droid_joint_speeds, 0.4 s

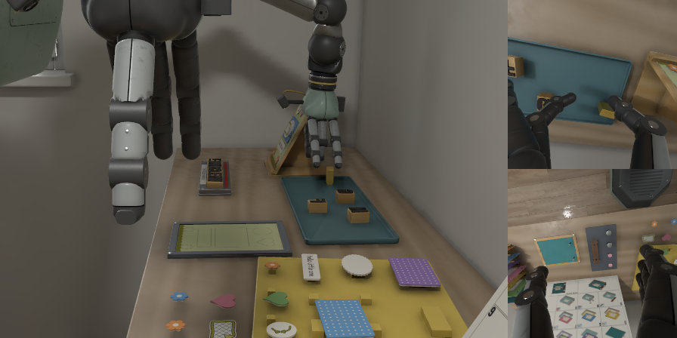R joints 6 125 -9 121 -68 28 32, 366 -482 291, 0 0 -100, 0 100 0, 126, tips 0 -75 145, 23 74 147, 0 74 147, -23 74 147. L joints 97 43 -119 72 -73 13 39, 582 385 83, -8 3 -100, -16 99 4, 45, tips 0 32 145, 23 -103 129, 0 -31 147, -23 -103 129. Torso joints 779. Base. Camera 434 -887 398, 1 96 -26, 100 -1 1

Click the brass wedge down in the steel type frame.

[0.00, 0.00, 0.00, 0.00, 0.00, 0.00, 0.00, 0.00, 0.000, 0.000, 0.000, 0.000, 0.000, 0.000, 0.000, 0.000, 0.000, 0.000, 0.000, 0.000, -0.08, -0.34, -0.25, -0.79, 0.06, 0.34, -0.92, 0.64, 0.000, 0.000, 0.000, 0.000, 0.000, 0.000, 0.000, 0.000, 0.000, 0.000, 0.000, 0.000, 0.000, 0.000, 0.000, 0.000]
